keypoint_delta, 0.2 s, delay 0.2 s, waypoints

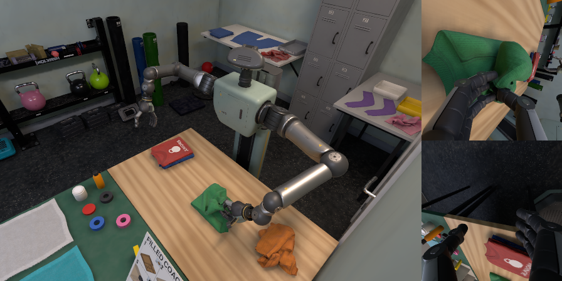R -384 924 1185, -14 91 -39, 70 37 61, 89, tips 0 -54 145, 23 52 147, 0 52 147, -23 53 147. L 98 972 622, -53 66 53, -44 -75 49, 1, tips 0 8 145, 23 1 144, 0 -10 149, -23 2 144. Base. Camera 1824, 2 66 75, 100 -3 0

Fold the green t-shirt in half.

R499500500498500498504502504t500500500i500500500m500500500r500500500 L499499502502505497498498502t500488494i500501500m500513495r500500500 B500500500
